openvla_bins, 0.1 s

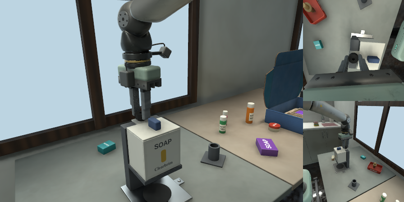R -27 30 531, 4 95 31, 68 20 -71, 29. Camera 413, -4 -95 -31

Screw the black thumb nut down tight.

128 128 128 130 171 142 0
